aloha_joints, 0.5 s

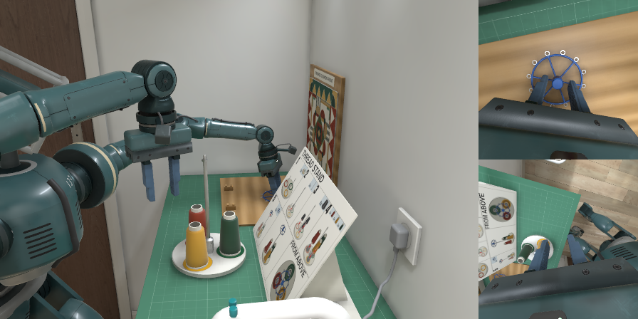R joints 144 12 -110 76 -38 98 103, 403 -34 305, 0 0 -100, -71 -71 0, 36. L joints -62 120 38 47 126 -68 -30, 523 617 36, 25 -2 -97, -11 -99 -1, 40. Torso joints 217. Base. Camera 711 -650 605, -23 91 -33, 97 24 -1
[-1.075, 2.089, 0.662, 0.817, 2.192, -1.187, -0.532, 0.36, 2.507, 0.218, -1.924, 1.335, -0.671, 1.717, 1.801, 0.33, 0.217, 0.000, 0.000, 0.000]

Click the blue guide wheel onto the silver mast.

[-1.104, 2.096, 0.670, 0.805, 2.202, -1.171, -0.536, 0.11, 2.507, 0.218, -1.924, 1.335, -0.671, 1.717, 1.801, 0.33, 0.217, 0.000, 0.000, 0.000]
